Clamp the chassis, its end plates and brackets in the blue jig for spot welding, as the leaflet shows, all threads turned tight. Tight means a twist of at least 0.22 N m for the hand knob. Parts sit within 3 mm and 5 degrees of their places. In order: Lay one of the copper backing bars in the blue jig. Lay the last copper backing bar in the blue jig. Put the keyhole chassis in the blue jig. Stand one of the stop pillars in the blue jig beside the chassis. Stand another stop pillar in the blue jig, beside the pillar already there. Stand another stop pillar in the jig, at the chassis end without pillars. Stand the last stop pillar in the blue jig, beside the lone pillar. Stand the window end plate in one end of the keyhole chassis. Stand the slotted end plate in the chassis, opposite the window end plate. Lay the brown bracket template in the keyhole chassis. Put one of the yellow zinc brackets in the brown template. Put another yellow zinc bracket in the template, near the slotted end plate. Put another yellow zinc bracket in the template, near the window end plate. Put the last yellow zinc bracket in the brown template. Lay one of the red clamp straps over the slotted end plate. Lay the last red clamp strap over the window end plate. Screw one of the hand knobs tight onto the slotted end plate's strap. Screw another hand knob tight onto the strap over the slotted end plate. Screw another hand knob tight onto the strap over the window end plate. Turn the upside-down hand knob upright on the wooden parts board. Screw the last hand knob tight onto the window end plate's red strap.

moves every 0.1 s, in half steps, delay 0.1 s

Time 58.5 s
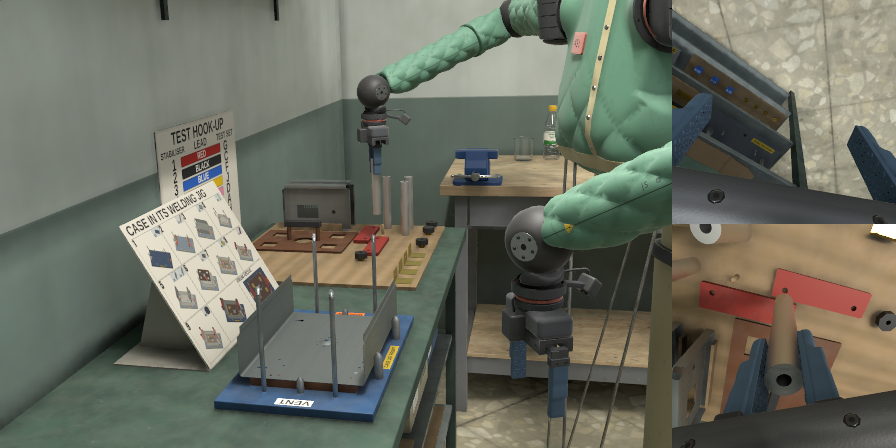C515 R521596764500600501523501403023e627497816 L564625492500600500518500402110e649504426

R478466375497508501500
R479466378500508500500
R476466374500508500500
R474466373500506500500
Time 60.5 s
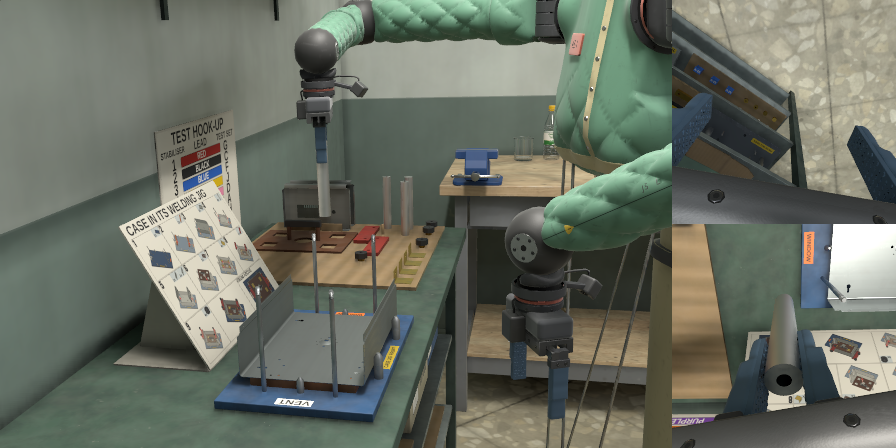C515 R489565635501600501496501400023e515496758 L564625491500600500518500402110e650504426

R475480378497508501500e438492373
R474484380498508499500e445496371
R476488379500508500500e451504367
R476488379499508502500e459504373
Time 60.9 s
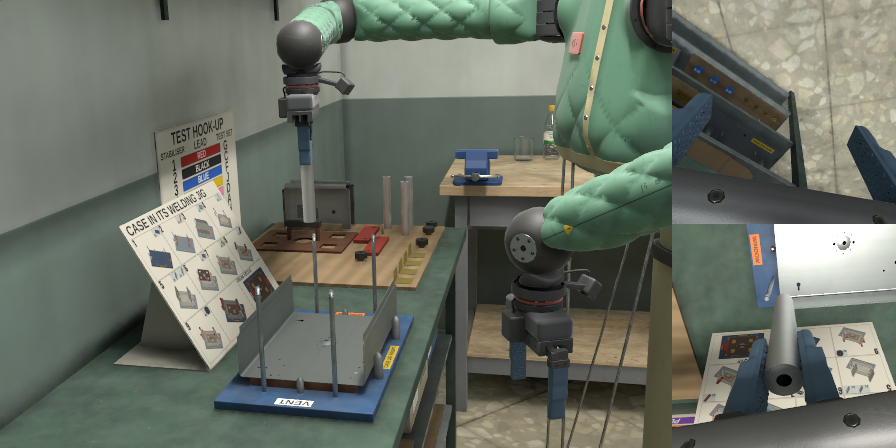C515 R483562608501600501491501400023e501494733 L564625491500600500518500402110e650503426

R476490380499506502500e466502372
R474486380497506501500e472500368
R475488378497508501500 Le478494499
R473490377499508502500
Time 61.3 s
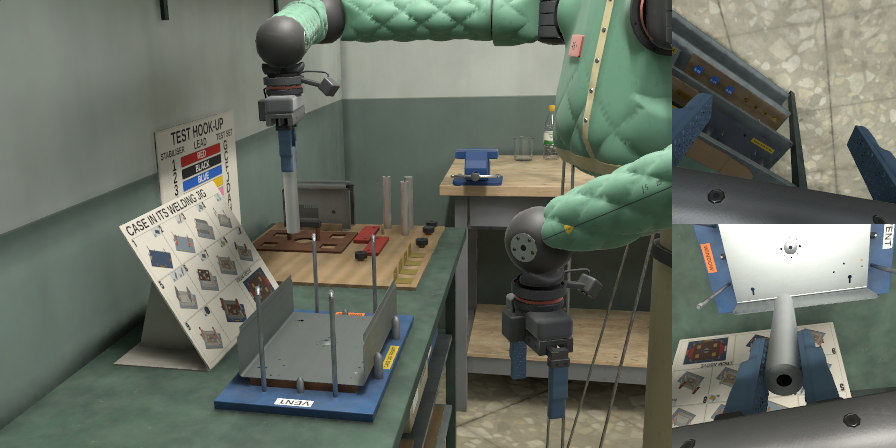C515 R476560582501600501486501401023e493493708 L564625491500600500518500402110e651504426

R473488377499508502500
R475490378499508502500
R476490385499506502500
R478494399499506502500e510510378
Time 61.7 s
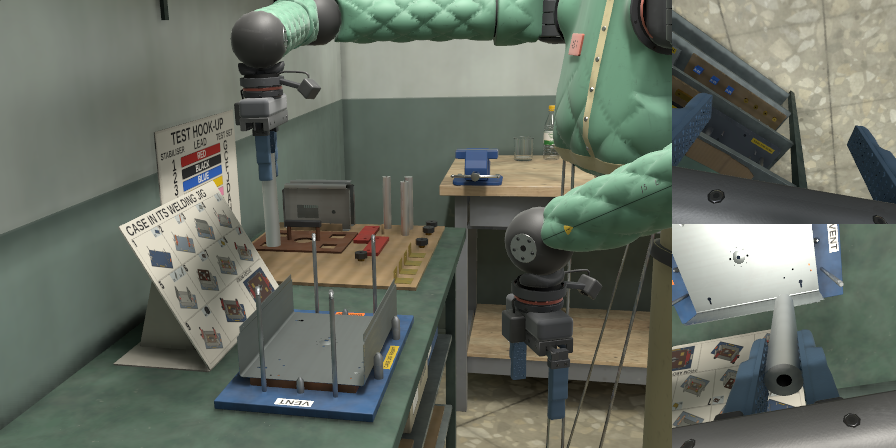C515 R470558556501600501479501402023e491494681 L564625491500600500518500402110e650504426

R484512426e511514404 Le485502500
R490530458497502501500e510526437
R495542487e506534461
R497536501 Le489502500
